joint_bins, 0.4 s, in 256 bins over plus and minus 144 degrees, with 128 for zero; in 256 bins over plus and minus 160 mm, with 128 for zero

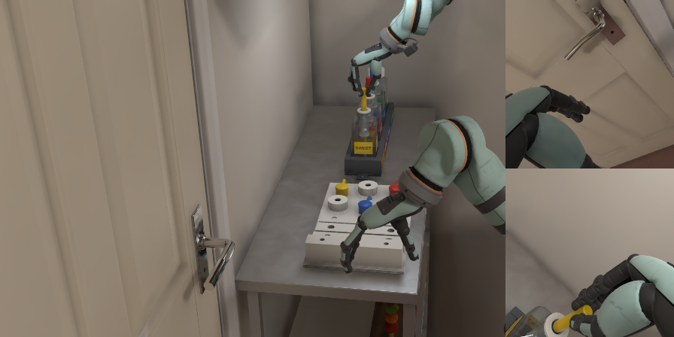R joints 51 103 -68 129 58 -57 97, 416 -393 193, 9 0 -100, 96 -25 8, 3, tips 12 30 104, 20 44 106, 5 47 105. L joints 28 27 2 115 66 -127 64, 490 292 191, 0 1 -100, -100 -9 0, 81, tips 13 10 103, 18 -89 104, 3 -89 105. Torso joints 338. Base. Camera 649 1265 828, 2 -90 -44, -100 2 -7

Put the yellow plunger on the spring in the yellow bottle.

127 127 128 128 127 128 129 0 128 128 128 128 128 128 128 128 128 128 128 128 128 128 128 128 255 128 128 128 128 128 128 128 128 128 128 128 128 128
